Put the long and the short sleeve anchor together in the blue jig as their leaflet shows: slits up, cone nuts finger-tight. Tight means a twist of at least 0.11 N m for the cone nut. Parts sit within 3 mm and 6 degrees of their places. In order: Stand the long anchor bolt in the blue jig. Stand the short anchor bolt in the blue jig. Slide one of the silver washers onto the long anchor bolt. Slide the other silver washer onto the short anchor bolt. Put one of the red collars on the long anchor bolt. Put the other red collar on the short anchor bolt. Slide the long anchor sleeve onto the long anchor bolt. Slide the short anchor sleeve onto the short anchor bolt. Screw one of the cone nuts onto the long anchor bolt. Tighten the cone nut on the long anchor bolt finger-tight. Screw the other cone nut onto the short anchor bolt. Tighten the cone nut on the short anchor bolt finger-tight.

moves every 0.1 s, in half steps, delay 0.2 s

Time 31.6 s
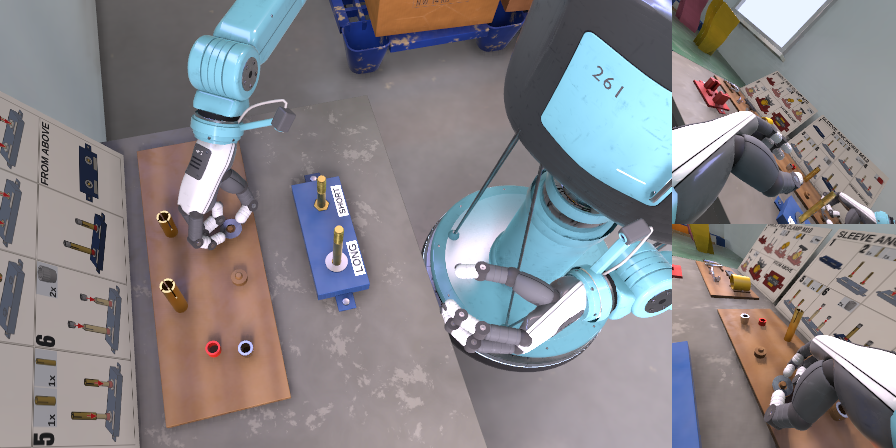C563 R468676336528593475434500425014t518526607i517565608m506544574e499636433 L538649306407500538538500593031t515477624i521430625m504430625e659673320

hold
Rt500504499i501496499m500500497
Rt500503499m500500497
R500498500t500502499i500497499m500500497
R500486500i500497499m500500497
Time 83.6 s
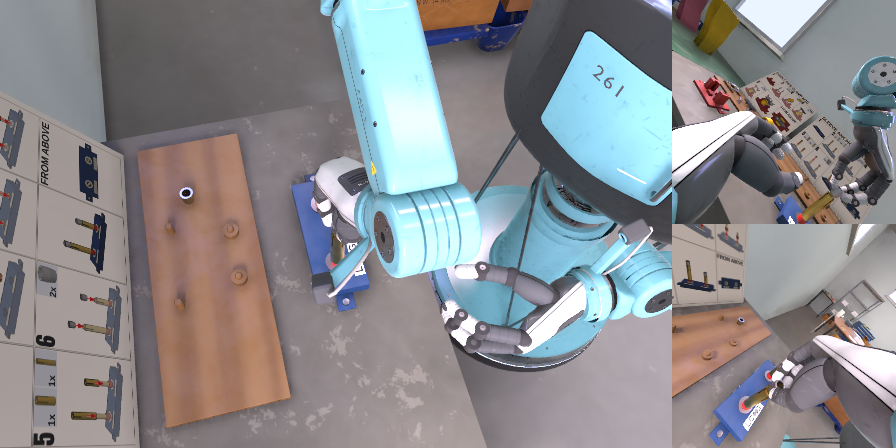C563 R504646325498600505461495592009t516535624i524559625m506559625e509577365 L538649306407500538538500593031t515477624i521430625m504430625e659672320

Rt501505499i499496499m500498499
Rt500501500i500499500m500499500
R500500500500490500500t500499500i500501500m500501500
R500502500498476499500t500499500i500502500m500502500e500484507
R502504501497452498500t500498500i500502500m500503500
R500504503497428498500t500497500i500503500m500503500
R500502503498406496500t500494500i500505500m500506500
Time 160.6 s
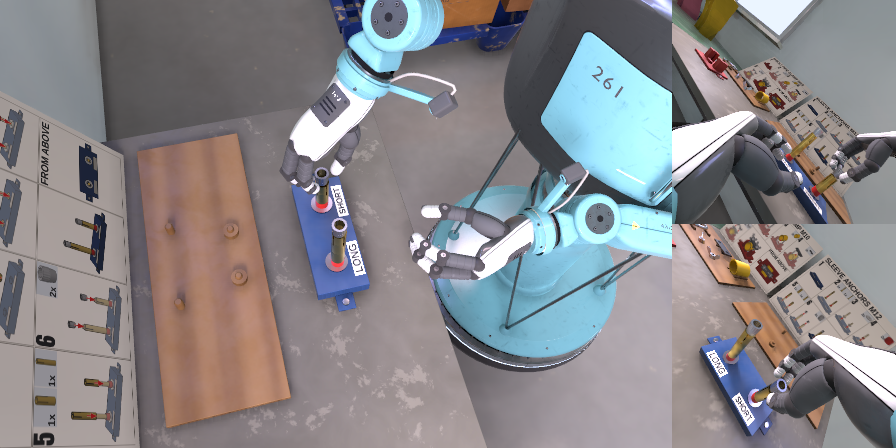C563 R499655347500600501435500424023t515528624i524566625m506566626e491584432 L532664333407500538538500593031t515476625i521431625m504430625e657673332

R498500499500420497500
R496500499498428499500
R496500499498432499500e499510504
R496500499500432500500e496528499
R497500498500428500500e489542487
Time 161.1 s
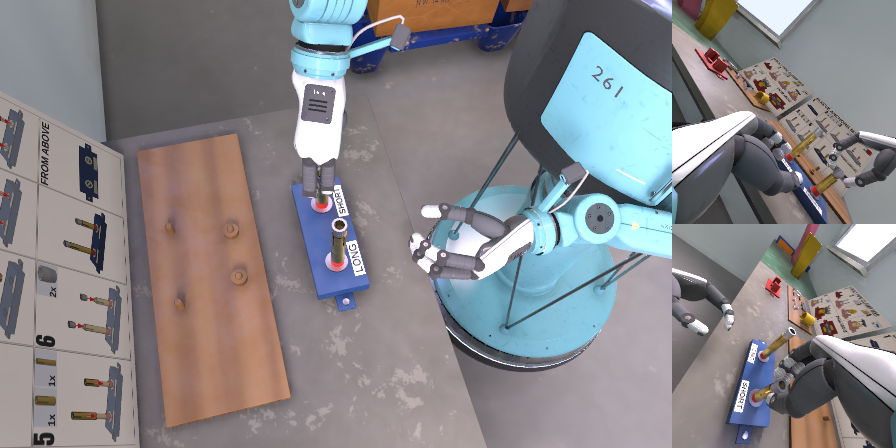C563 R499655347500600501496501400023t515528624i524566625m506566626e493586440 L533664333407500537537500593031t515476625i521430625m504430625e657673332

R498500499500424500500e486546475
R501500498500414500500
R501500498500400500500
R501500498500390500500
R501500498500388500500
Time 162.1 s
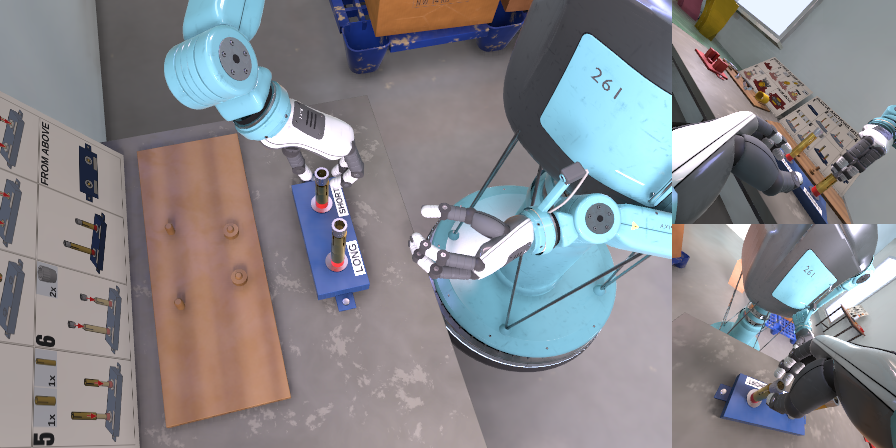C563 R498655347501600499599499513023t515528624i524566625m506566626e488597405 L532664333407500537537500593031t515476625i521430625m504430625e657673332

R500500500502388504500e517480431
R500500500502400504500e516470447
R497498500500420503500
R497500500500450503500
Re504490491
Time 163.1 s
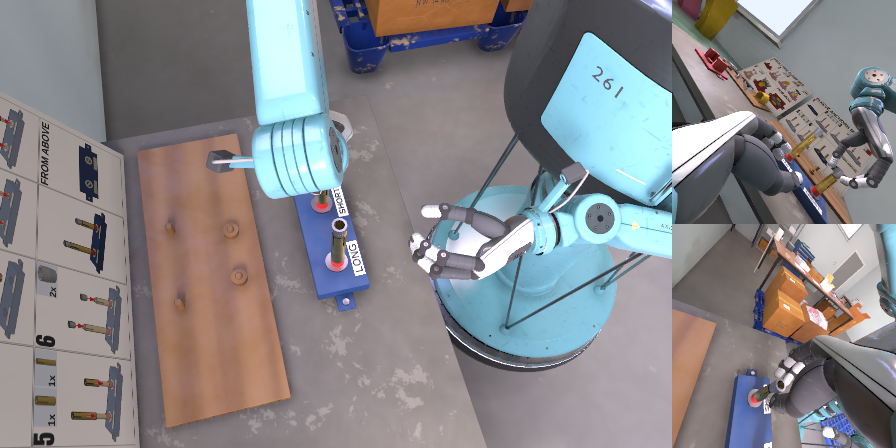C563 R499655347500600500532500595023t515528624i524566625m506566626e492591389 L533664333407500537537500593031t515476625i521430625m504430625e657673332

Ri500495500
R499500502500502500500t500504500i500494500m500494500
Rt500504500i500494500m500495500
R500500500500504500500t500504500
R500500500500504500500t500503499i499499499m500498499
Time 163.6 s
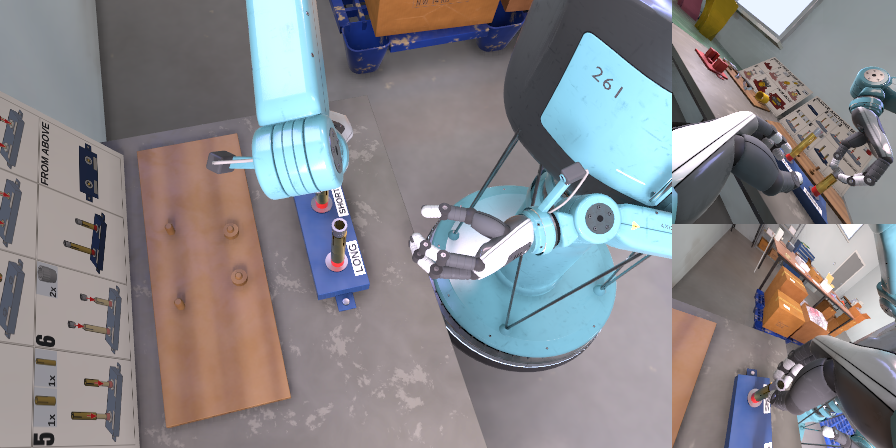C563 R498655347500600500533500594012t515532624i524560626m507559626e492591389 L533664333407500537537500593031t515476625i521430625m504430625e657673332

R500500500500512500500t500507498i499498499m500497498
R500500500500522500500t501510496i499496498m499495497
R498500499500542500500
R498500499500564500500t501510497i499494498m500494497
R499500502498588499500e487506542
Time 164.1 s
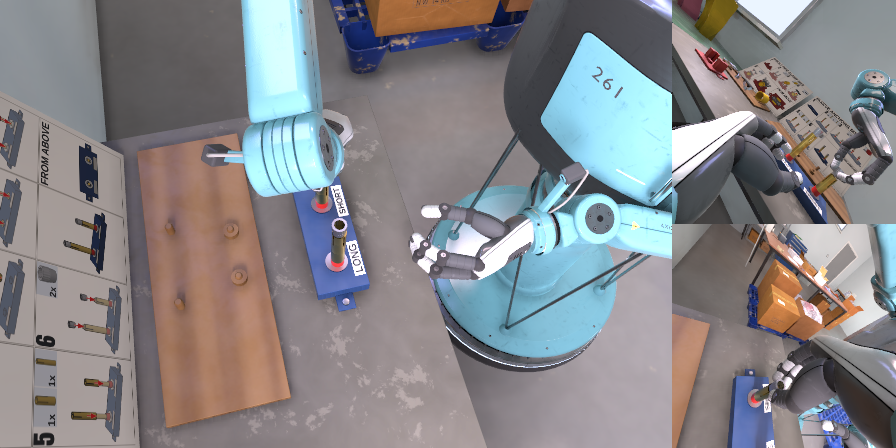C563 R499655347500600500545500589010t515534624i524559625m506558625e491592390 L533664333407500537537500593031t515476625i521430625m504430625e657673332

R499500502498608499500m500494498
R499500502500618500500e485502583
R499500502500620500500
R499500502498620499500e495496607
R499500502497622500500
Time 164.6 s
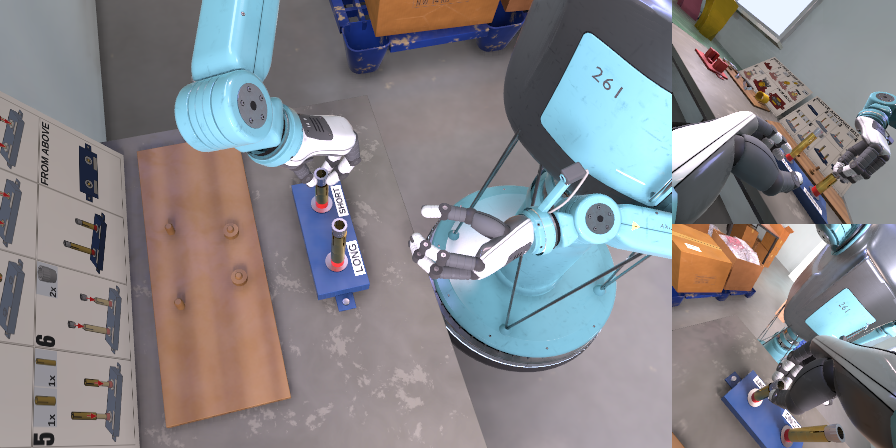C563 R498655347499600501600501509009t515534624i524558625m506557625e487593408 L533664333407500538538500593031t515476625i521430625m504430625e657673332

R499500502497622500500
R500500503498620499500e517492603
R502498501498606499500e521476581
R502500501497590500500
R502500501497578500500
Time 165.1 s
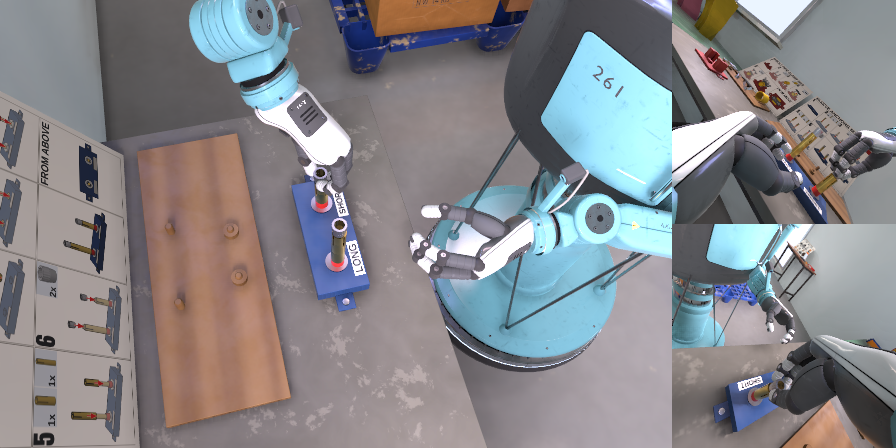C563 R498655347499600501562501422009t515534624i524558625m506557625e490590434 L533664333407500538538500593031t515476625i521430625m504430625e657673332

R503500502498574499500
R503500500498572499500t502511497e508508523
R503500500498570499500e503526512
R502500501500574500500e498536503
R500500500500584500500
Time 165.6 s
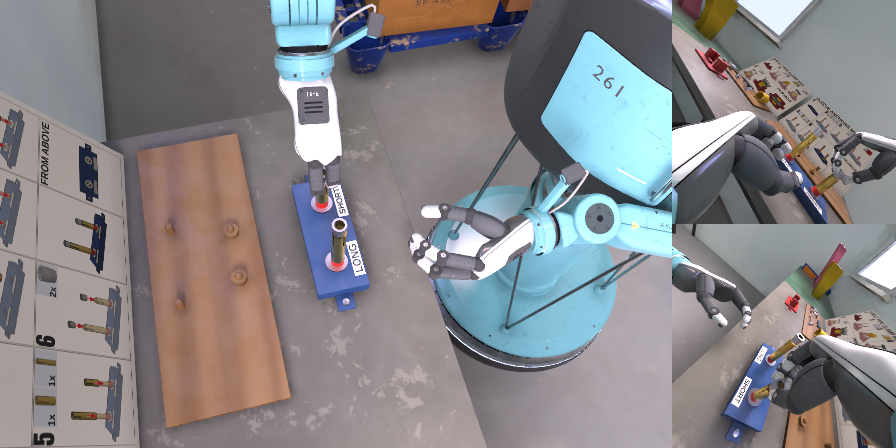C563 R498655347499600500497500400009t515534624i524558625m506557625e493591442 L533664333407500538538500593031t515476625i521430625m504430625e657673332

R500500500498594499500
R500500497500602500500
R501500498500612500500
R501500498499620502500e480494370
R501500498502622501500e490492363
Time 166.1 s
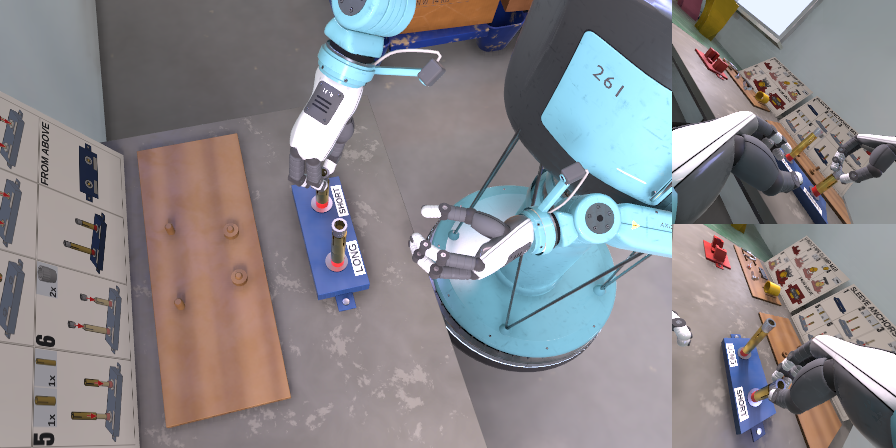C563 R498655347500600500424500435009t515534624i524558625m506557625e488594427 L532664333407500537537500593031t515476625i521431625m504430625e657673332

R502500497503622500500e506470361
R502500497503622500500e521436375
R500500500504622501500e532426390 Le499500494
R500500500503622500500e537436411
R503500500503602500500e551416421 Le500502497
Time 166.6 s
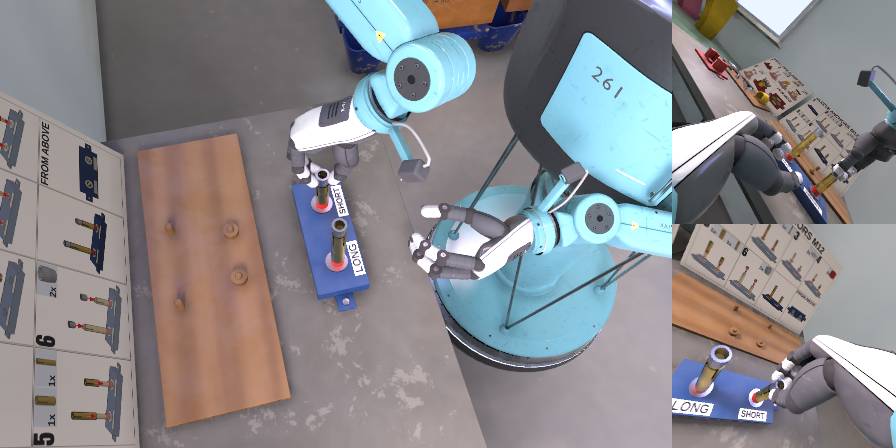C563 R499655347500600499413500549009t515534624i524558625m506557625e491584395 L533664333407500537537500593031t515476625i521430625m504430625e657673332

R503500500503572500500e569394427
R500498500500554500500e576404434
R497498498499536502500e552446458
hold
hold
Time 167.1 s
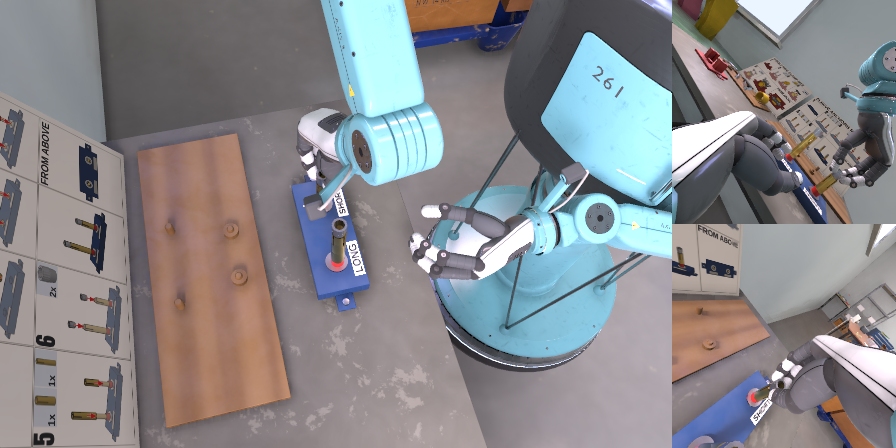C563 R499655347500600500458500591009t515534624i524558625m506557625e506563379 L533664333407500537537500593031t515476625i521430625m504430625e657673332

hold
Rt502509498m500495498 L496500502
R500500500500498500500t501504499i499498499m500498499 L492500504
R500500500500490500500t500499500i500501500m500501500 L488500503
R500500500500476500500e495498511 L487500505
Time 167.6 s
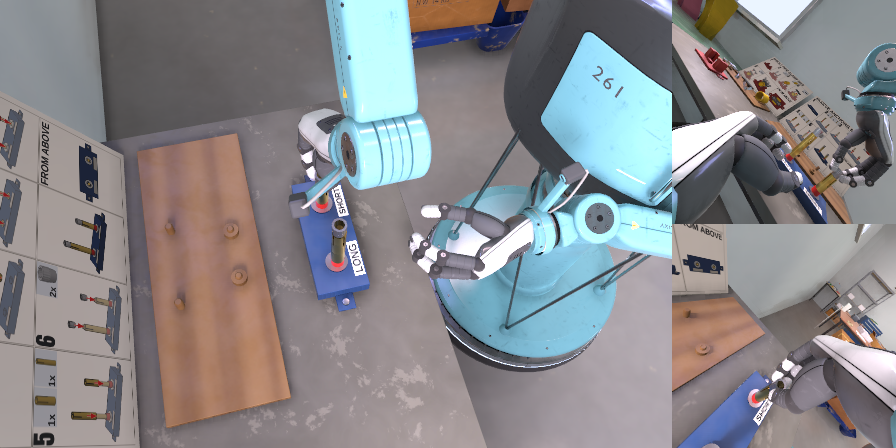C563 R499655347499600500461499592009t516534624i524558625m506557625e506563378 L532664334407500537537500593031t515476625i521431625m504430625e656673332

R500500500501452498500t500499500i500502500m500502500e477510528 L483500507498500499500
R500500503500426497500t500498500i500502500m500502500e457530550 L480500508
R500500503498406499500t500496500i500504500m500504500e446544569 L476500510
R500500500498396499500t500494500i500505500m500508500e449546579 L475500511
R500500500499392502500t500497500m500506500e456538589 L474500513
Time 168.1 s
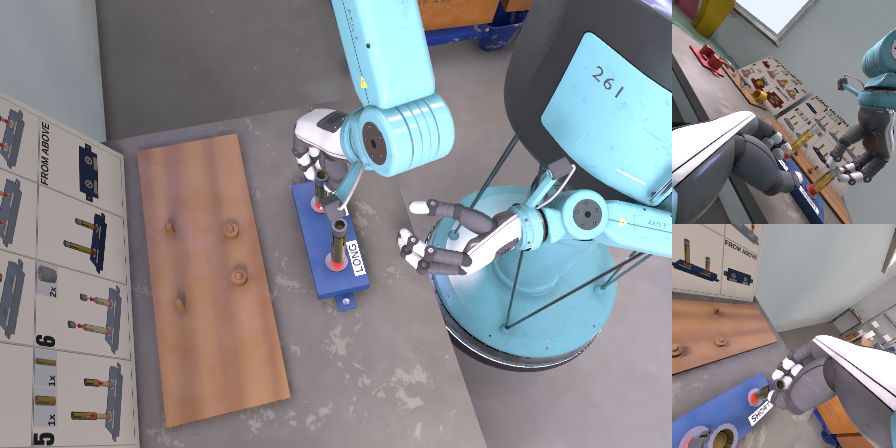C563 R499655347501600500426500567015t516531624i524561625m506560626e498568388 L527664335407500537537500593031t515476625i521430625m504430625e651674333

R500500500499390502500e464538599 L471500513
R500500500497390500500e472538615 L468500514e467500506
R499500502498390499500i499500500e481544629 L468500514e463502493
R499500502500388500500e493552637 L467502511e462504480
R497500500499390502500 L469500512e462500478
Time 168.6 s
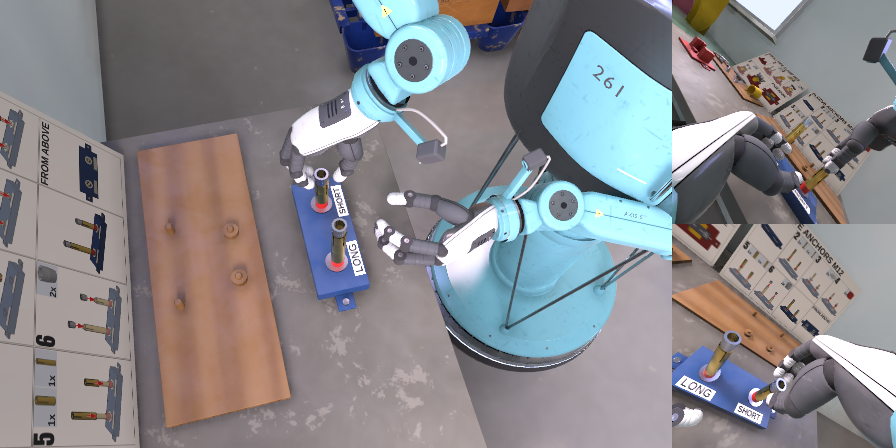C563 R499655347501600500404501474024t515527624i524566625m506566626e490578416 L520664339407500538538500593031t515476625i521431625m504430625e643674334

R497500500497398500500 L472500512e463498479
R499500502498406499500 L475500511e467498481
R497502500500416497500 L477500508e472498485
R496500499498426499500 L481500506e478498489
R497498498498432499500e503508510 L485500507e480496493
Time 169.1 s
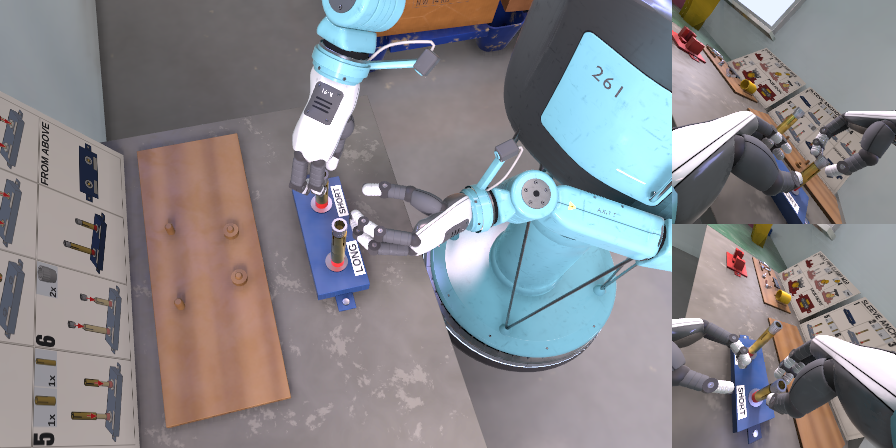C563 R499655348500600501464501407024t516527624i523566625m506566626e493584439 L512664342407500537537500593031t515476625i521430625m504430625e633674329

R497498498500432500500e496528502 L485500507e482496494
R496500499500430500500e490540493 L487500505e483498496
R497502500500426500500e487542483 L487502505e485498494
R500500500500420500500e485544470 L489500505e484496491
R501500498500406500500 L488500503e484496491
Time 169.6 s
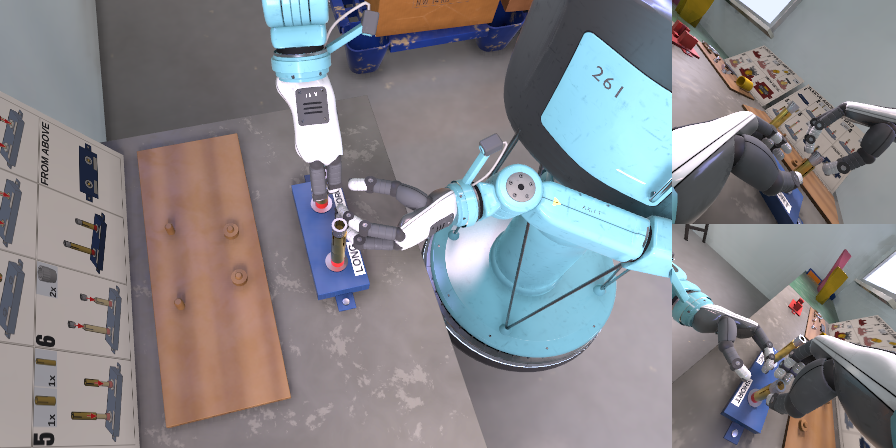C563 R498655347500600501527501404024t516527624i523566625m506566626e491591438 L508664343407500537537500593031t515476625i521431625m504430625e629673328

R500502497498394499500 L487500505e483496490
R501500496498390499500 L487500505e481496489
R501500498499388502500 L489500505e484496488
R501500498500388503500 L492500504e485496490
R500500497500388503500 L490500503e484494488
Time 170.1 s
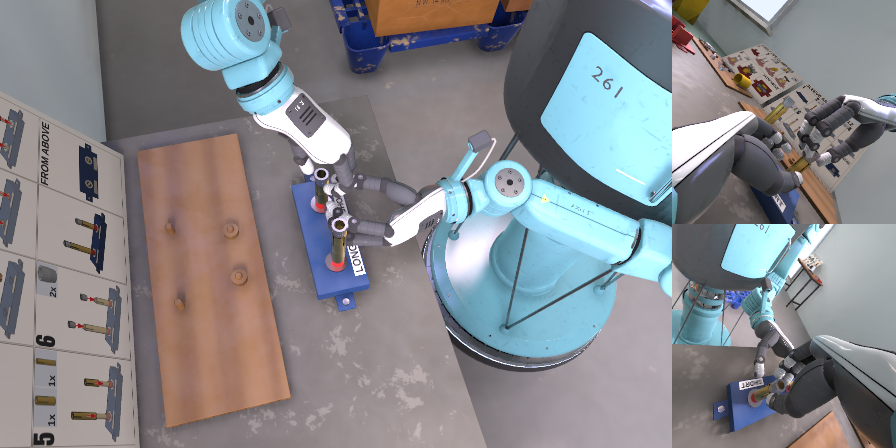C563 R498655347501600499593499462024t516527624i523566625m506566626e487596419 L504664344407500537537500593031t515476625i521430625m504430625e624672325

R498500499500388503500 L489500505e484494488
R500500500502388504500e513490413 L489500505e483494490
R500502500502388504500 L489500505e483494490
R498500499502394504500e517474438 L490500503e484494488
R497500500500410503500e514468456 L492500504e485494490
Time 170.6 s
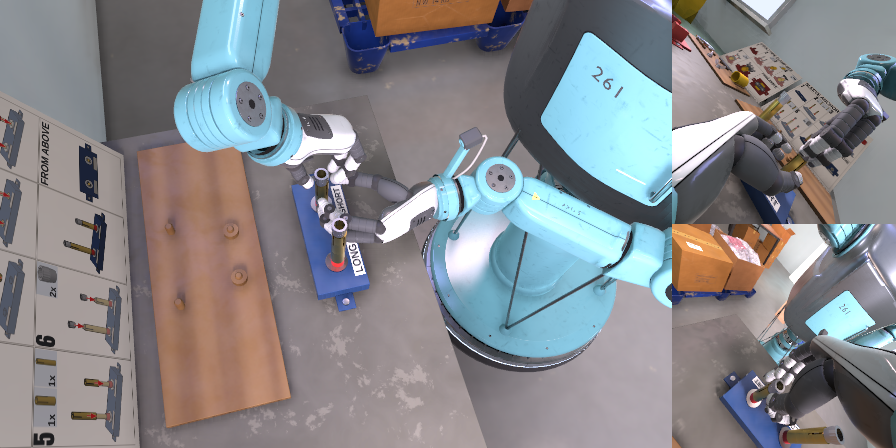C563 R499655347501600499580499559024t516527624i523566625m506566626e489595395 L502664346407500537537500593031t515476625i521430625m504430625e620670322

R497498500500432503500 L495500504e489496492
R500500500500464503500 L496500502e493498495
hold
hold
Rt500501500i500499500m500498500 Lt500497500i500501500m500501500
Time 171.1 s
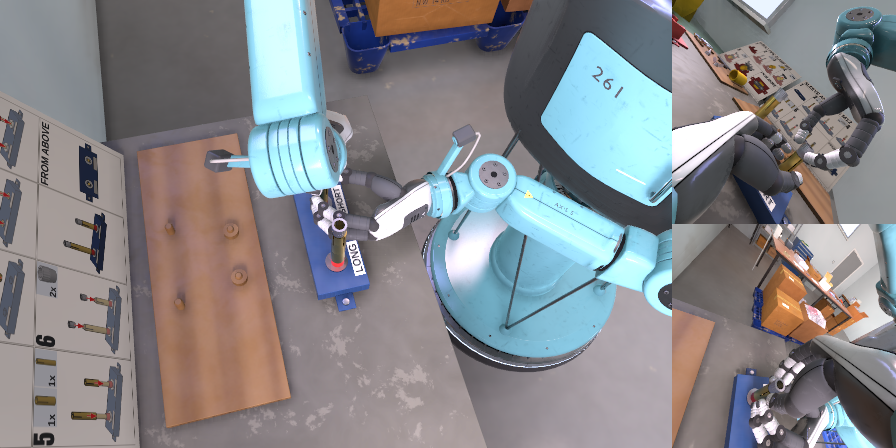C563 R499655347501600500532500595024t516527624i523566625m506566626e492591389 L500664346407500537537500593031t515476625i521431625m504430625e617669320

Rt500505500i500495500m500494500 L500498500t500494500i500507500m500507500e495496489
R500500500500502500500 Lt500494500i500510500m500510500e494496488
R500500500500504500500t500505500i500495500m500494500 L500500500502500501500t500494500i500505500m500505500
R500500500500504500500t499504500i500495500m500495500 Lt500495500i500504500m500505500
R500500500500506500500t499504500i500499500 L500500500t500498499m500501499
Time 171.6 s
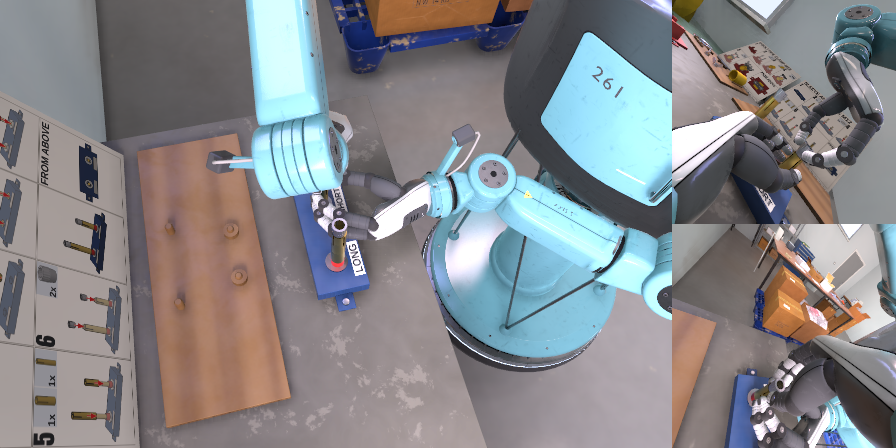C563 R499655347500600500534500594014t516532624i524561626m506560626e492591389 L500664346407500537537500593017t515470625i521438626m504438625e617669319

R500500500500514500500t500502499i500498499m500499499 Lt500494498i500506499m500503499
R498500499500526500500t501507498i499497499m500497498 Lt501490496i500508497m500504498
R497500500500548500500t502510497i499494498m500496497
R497500500500572500500t501507498i499496499e491504530 Lt501489497i499508497m501504499
R499500502498594499500t502508497i499494498m499495498
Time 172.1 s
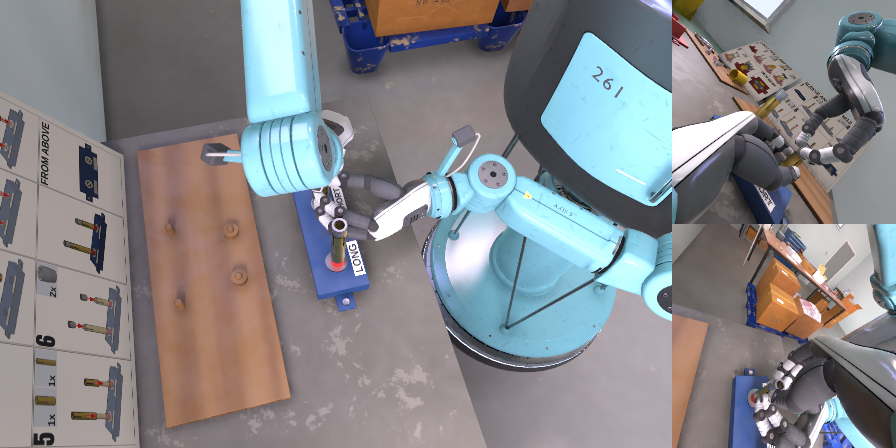C563 R499655347500600500548500588011t515534624i524560626m507558625e491592391 L500664346407500537537500593013t515467624i521440625m504439625e617669319

R500500500497608500500t502510497e484504567
R499500502500614500500t502511497i499493498m500494498
R497500500500616500500m500495498e490502593
R497500500498616499500
R499500502497618500500e504492608
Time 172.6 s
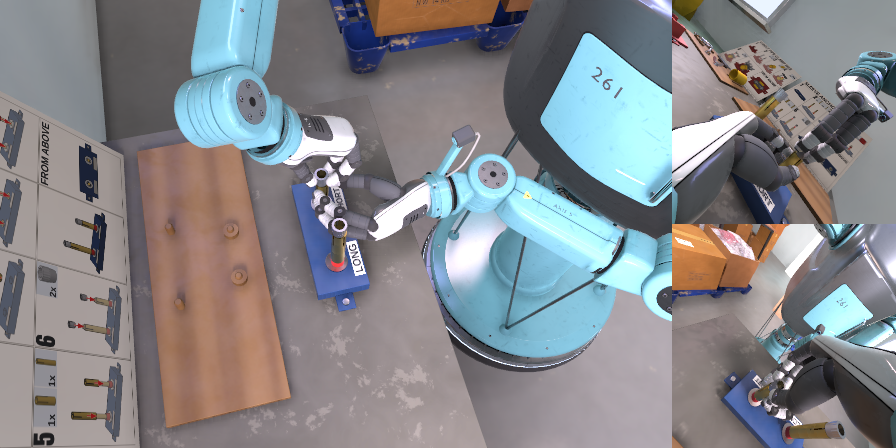C563 R498655347499600500600501505010t515534624i524560625m506557625e487593409 L500664346407500538538500593012t515467624i521440625m505439625e617669319

R499500502497618500500
R499500502498614499500
R499500502497600498500e519488580
R500500500497588500500
R502500501497580500500
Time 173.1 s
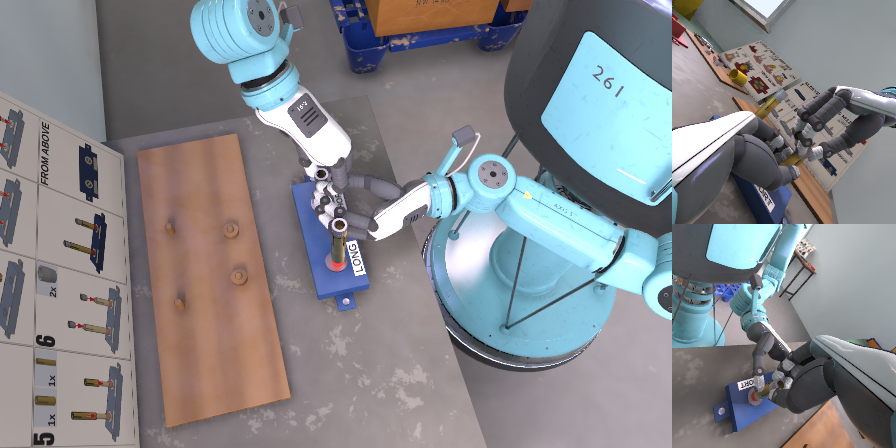C563 R498655347499600501563501422009t515534624i524560626m506557625e490591434 L500664346407500538538500593012t515467624i521440625m505439625e617669319

R502500501498574499500
R502498501498562499500e508504523
R500498500498538499500
R500500500
hold
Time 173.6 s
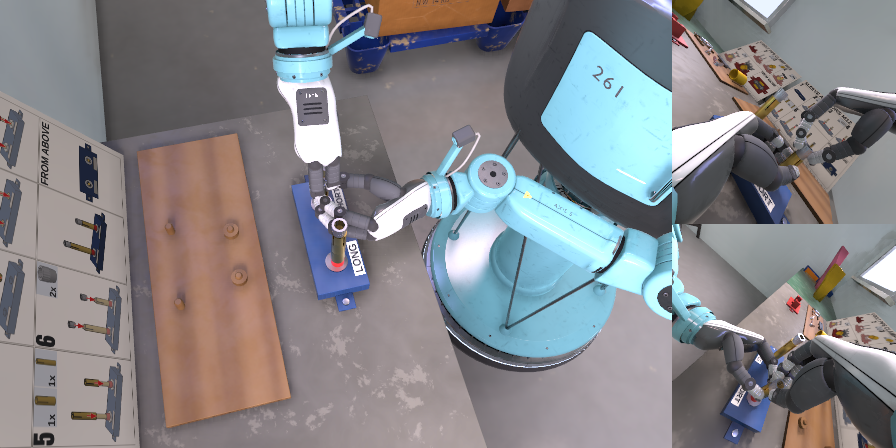C563 R498655347499600500503500400010t515534624i524560626m506557625e493590441 L500664346407500538538500593012t515467624i521440625m505439625e617669319

hold
R502500501502530501500t503514495i498492497m500494497e500512500
R503500500502562501500t503522492i498488496m499490496e497526498
R503500500500570500500t504524490i497486495m499489495e494532488
R500498500497546500500t504525490m499488495
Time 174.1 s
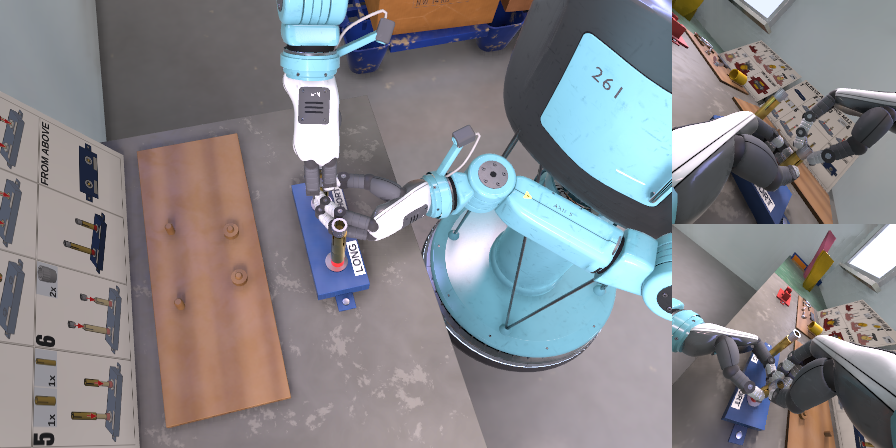C563 R498655347499600501479501402009t515535624i524559625m506557625e492593441 L500664346407500537537500593012t515467624i521440625m505439625e617669319

Ri497486495m500489495
Rt503524490
Rt503523491m500490495
R501500498501508498500t503521492i498487495m500491496
R503500500501544498500t502520492i498488495m499492496
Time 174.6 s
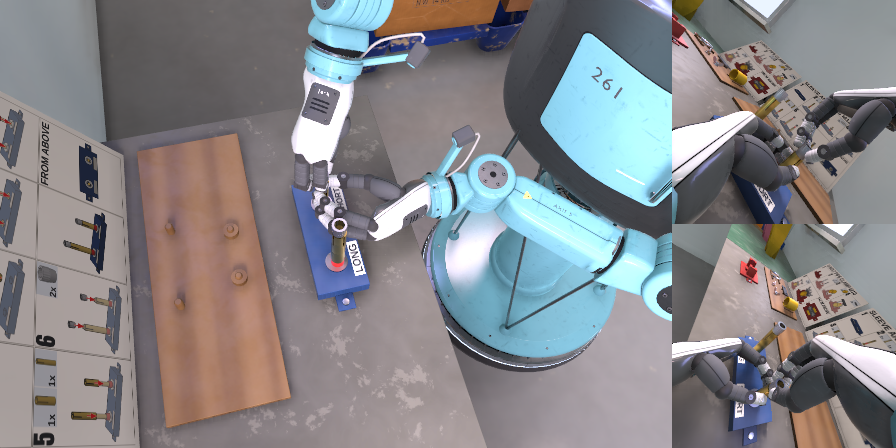C563 R498655347499600500460499408008t516535624i524559626m506556625e492595440 L500664346407500537537500593012t515467624i521440625m505439625e617669319

R503500500500574500500t502519493 Lt502490497i500508498m500505498
R501500498499558502500t503518493i497490496m499492496
hold
hold
Rt505520493 Lt501491498i500507498
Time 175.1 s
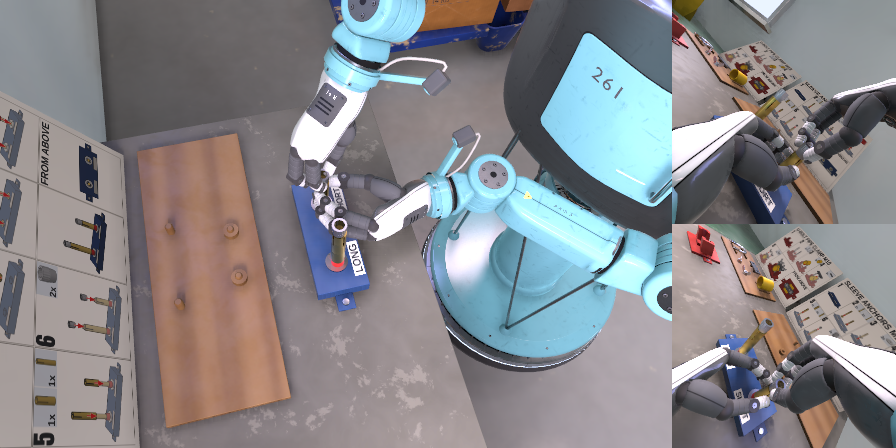C563 R499655347499600500429499430008t514535624i524558625m506557625e489595432 L500664346407500537537500593012t516467624i521440626m504440625e617669319

R500500500500506500500t505521492i498489496m500491496 Lt501492498m500504499
R501500498501528498500 Li500506498
R501500498501548498500 Lt501493498
R501500498500538500500t506521492 Lt501494498m500503498
R503500500 Li499505498
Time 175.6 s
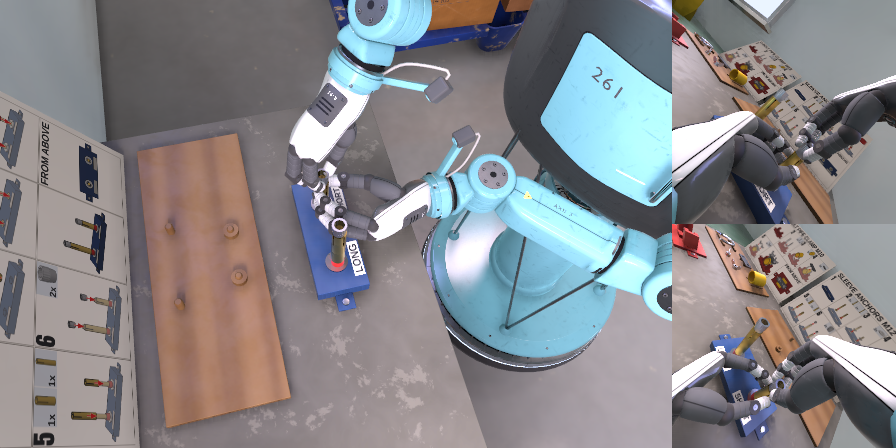C563 R499655347500600501420500440008t514535624i524558625m506557625e488595427 L500664346407500537537500593012t515467624i521440626m504440626e617669319

Lt501495499
Lt501493498i500506498
R501500498500504500500t508520493 Lt501489497i500509497m500505498
R501500498500528500500e496492468
R501500498500548500500
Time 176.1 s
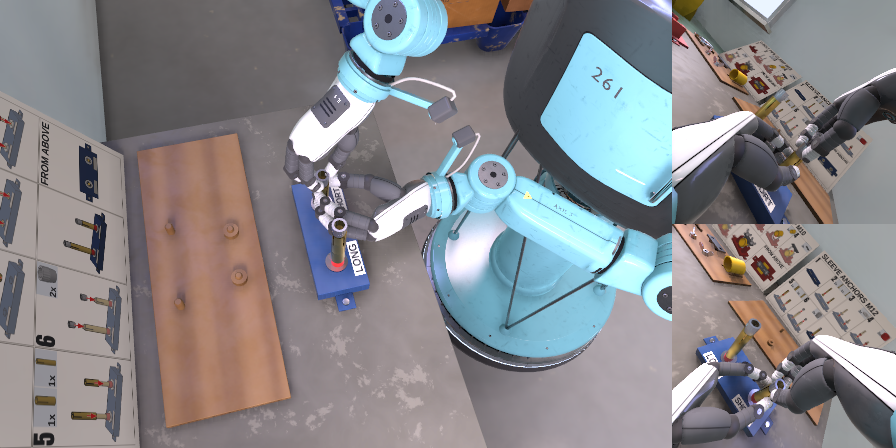C563 R499655347499600501414500450008t513535624i524558625m506557626e488596424 L500664346407500537537500593013t515467624i521440625m504440625e617669319

R501500498502538501500
hold
Rt509518493m500494497
hold
R500500497t507513496i497491497m500495498 Lt501492498i499506498m500503499
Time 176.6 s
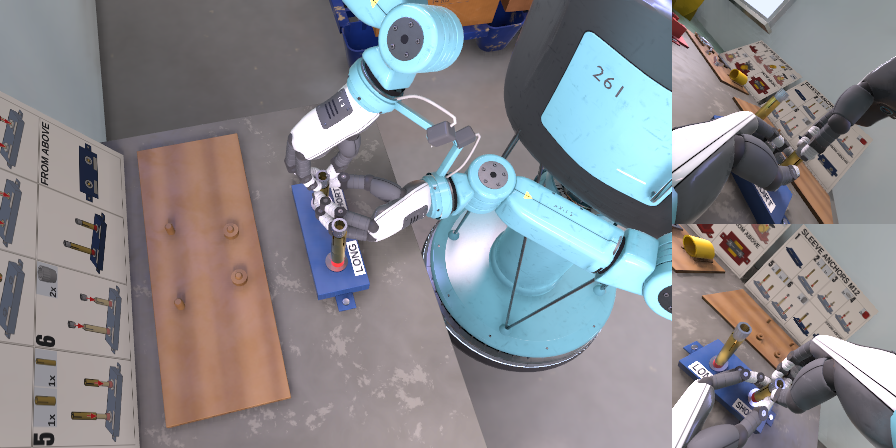C563 R499655347499600501404499472007t513536624i525559625m506556625e487595416 L500664346407500537537500593012t515467624i522440625m504440625e617669319

Rt502505499i499497499m500498499 Lt500497499i500502499m500501499
Rt500499500i500501500m499500500 Lt500501500i500499500m500499500
Rt500499500m500501500 Lt500502500i500499500m500499500
Rt501499500i500502500m500502500 Lt500502500i500499500m500498500
Rt501498500i500502500m500503500 Lt500503500i500498500m500498500
Rt501495500i500506500m500508500 Lt500503500i500497500m500496500
R500500500t502493500m500510500 Li500497500m500497500
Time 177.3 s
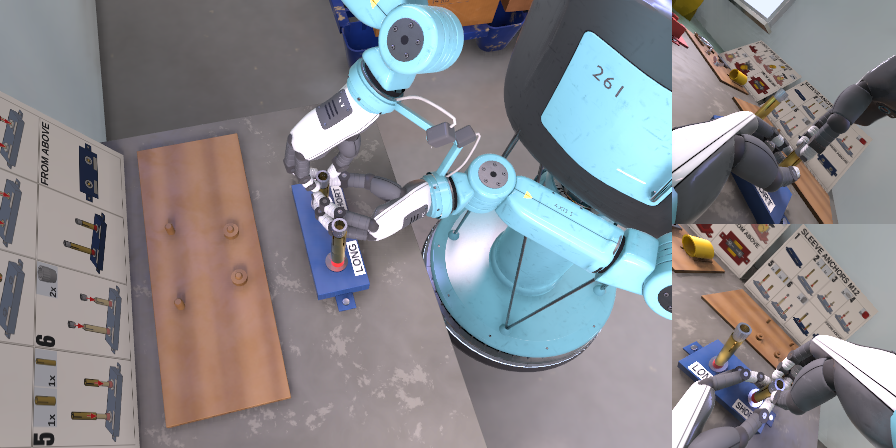C563 R499655347499600501404499472011t512533624i525561626m506558625e487595416 L500664346407500538538500593017t515469624i522437626m504437625e617669319

Rt502496500i499504500m500507500 Li500497500
Ri499501500m500502500 Lt500501500
Lt500502500
hold
hold
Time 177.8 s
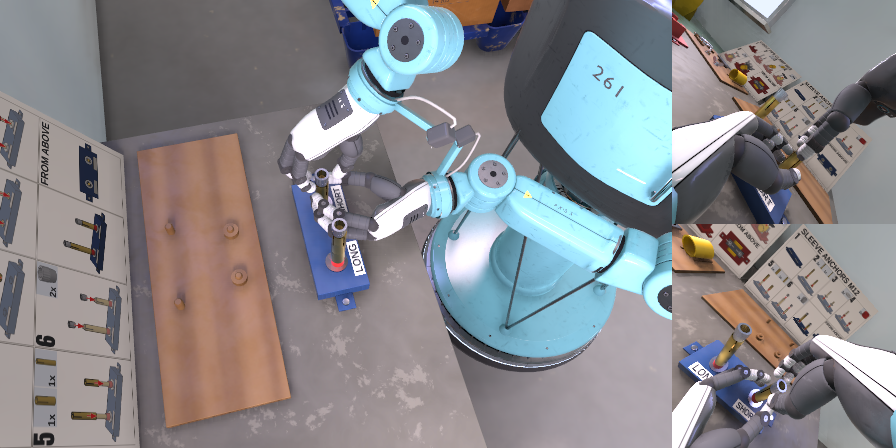C563 R499655347499600501404500472024t515527624i524566626m506566625e487595416 L500664346407500537537500593025t515473624i522433626m504434625e617669319

hold
Rt501500500
R500500500500498500500
R500500500498490499500
R499500502498476499500
R498500503498452499500
R498500503498428499500
R498500503498410499500e520500600
R499500502498400499500e524492586
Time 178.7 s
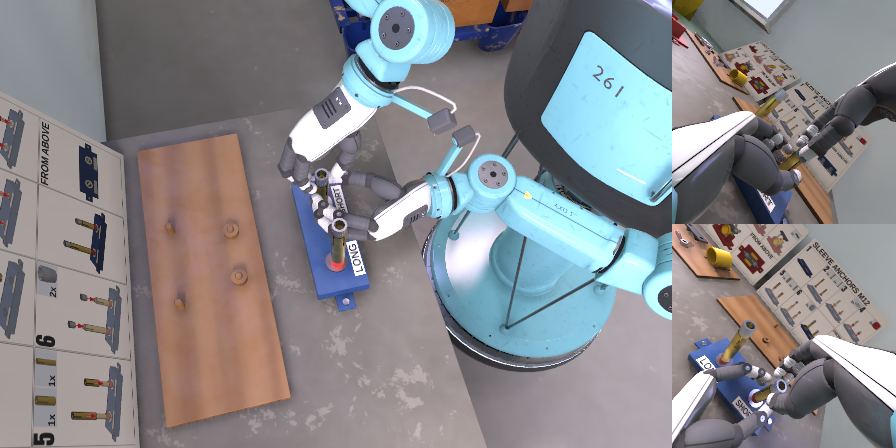C563 R499655347500600500419500442024t515527624i524566626m506566625e488596428 L500664346407500538538500593025t515473624i522433626m504434625e617669319

R499500502498404499500
R499500502497414498500
R499500502498420499500
R498498499498422499500
R497498498498422499500
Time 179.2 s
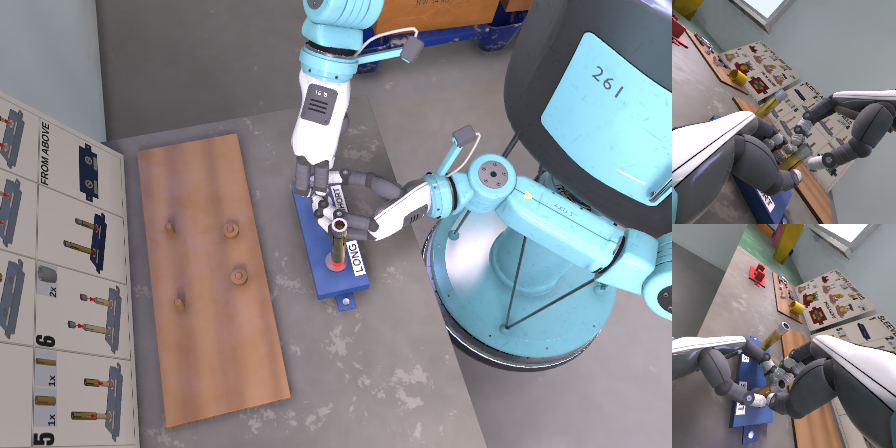C563 R499656348501600500488500401024t515527624i524566626m506566625e493595443 L500664346407500538538500593025t515473624i522433626m504434625e617669319

R497500498497422500500
R498500499497424500500e488518469
R501500498499430502500
R503500500500452500500
R501500498500478500500
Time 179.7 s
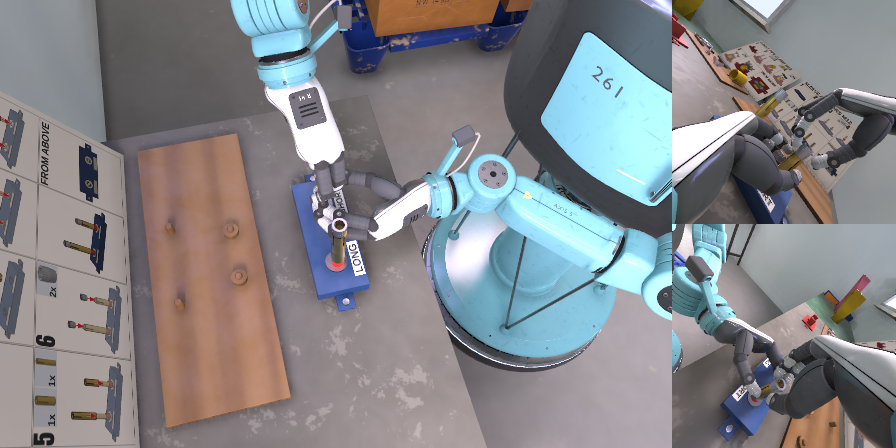C563 R498655347501600499548499412024t515527624i524566626m506566625e490597436 L500664346407500537537500593025t515473624i522433626m504434625e617669319

R500500500
hold
Ri500498500m500499500
Rt500506500i500494500m500495500
R499500502502500501500t500510500
R499500502503500502500t500507500i500494499m500495500
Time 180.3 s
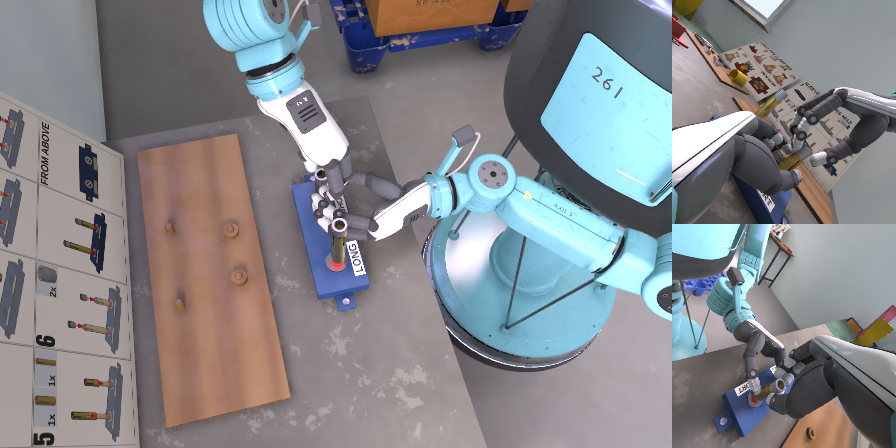C563 R498655347501600499561499421023t515528624i524565626m506566625e490598434 L500664346407500537537500593025t515473624i522433626m504434625e617669319

Ri500495499m500495500
Rt500498500i500498499m500495500
Rt500504499i499498499m500500499
Rt501509497i499497499m500500498
Rm500500499
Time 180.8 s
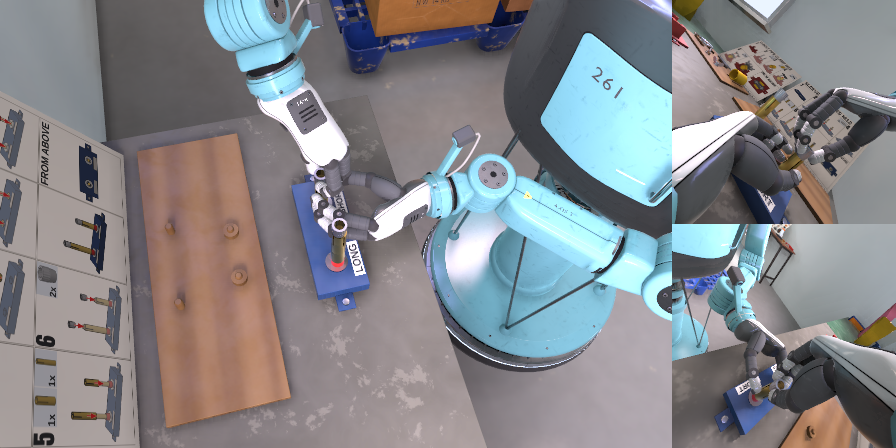C563 R498655347500600501561501421012t515532625i524560625m506559626e490598434 L500664346407500537537500593025t515473624i522433626m504434625e617669319

Rt501507498m500498499
Ri499495499
Rm500497499 Li500502500m500501500
Rt501507498 Lt500496501i500506500m500505500
Ri499495498m500497499 L500500500498500499500e493494490
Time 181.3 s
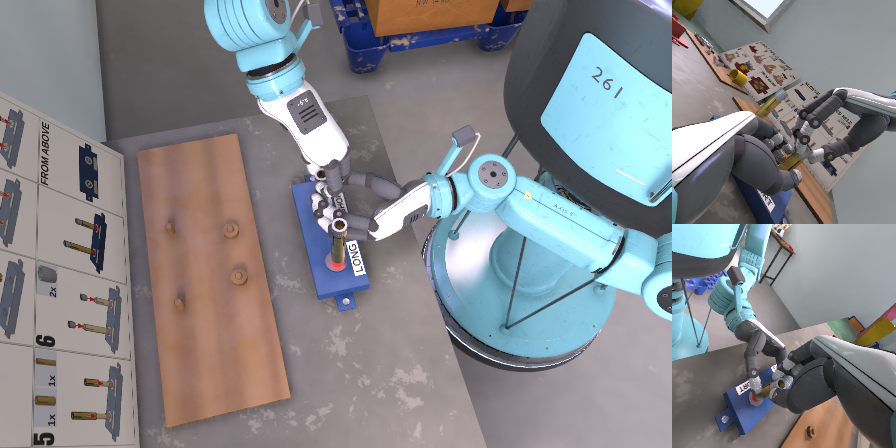C563 R498655347500600501561501421011t515535624i524561626m506560625e490598434 L500664346407500537537500593024t515473624i522433626m504434625e617669319

Rt501508498 Lt500496500i500505500m500505500e492494487
Ri499495498 Lt500497500i499501500m500501500
Rm500497499 Lt500495499i499504499m500501500
L499500502t501491498i499506498m500502499
Rt501509497 Lt501489496i500508497m500504498
Ri499494498
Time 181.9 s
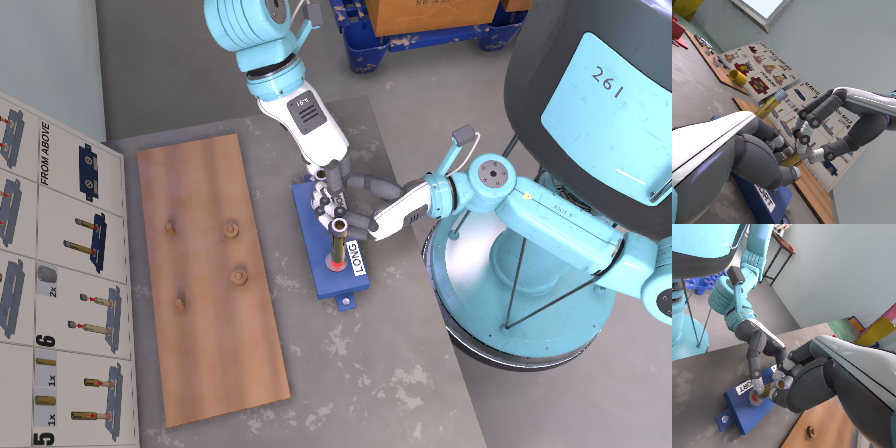C563 R498655347500600501561501421010t515535624i524560625m506560625e490597434 L500664346407500537537500593012t515467624i521440625m504439625e616668317

R500500500500502500500t501510497m500496498 L500500500t501490497i500508498m500505499
R502500501500526500500t502516494i498490497m500493497 Lt501488496i499509497
R502500501500562500500t503522491i498488496m499490495 Lt501486496i499511497m501505498
R503498502498568499500t503520492i498489496m499491496 Li499510497
R503498500498538499500t505518493m499492496 Lt501487496i500509497
Rt507520493i497489496m500492497 Lt501488497
R501498498500502500500t507516495i498491497m500494498 Lt501489497i500507498m500504499
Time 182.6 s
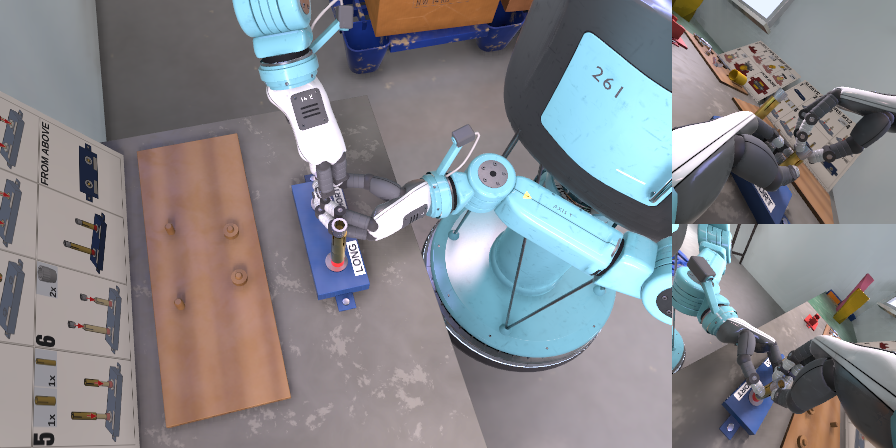C563 R498655348501600501529500404007t512537623i524559625m506558624e492597440 L500664346407500537537500593012t515467624i521441625m505440625e616668317

Rt508519493i497489496m500493497 Lt500490497m500503499
Rt508522491i497488496m500492496 Li499506498
R500500500500508500500t508524490i497486495m500490495 Lt500492498
R502500501500526500500
R503498500500534500500 Li500506498
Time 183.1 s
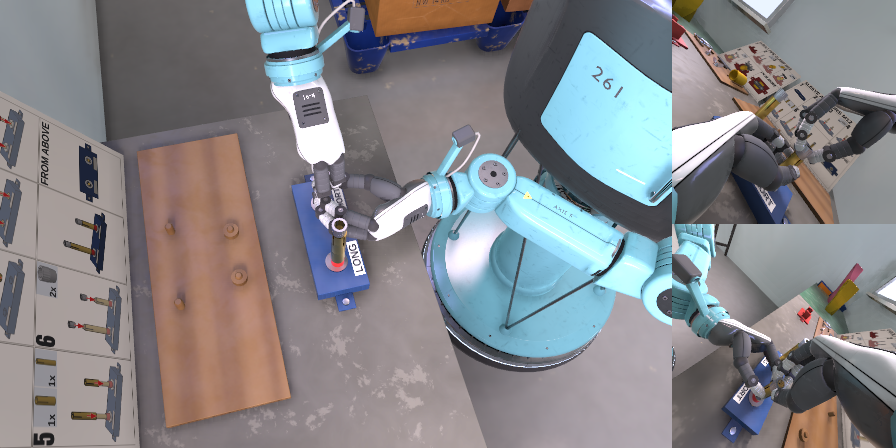C563 R498655347501600501527500404008t513537623i524560625m506559624e492597441 L500664346407500537537500593012t515467624i521440626m505440625e616668317

Rt509524490i497487495 Li500505498m500503499
hold
hold
R500500500500520500500
R502500501500536500500t509523490i497489495m499491495
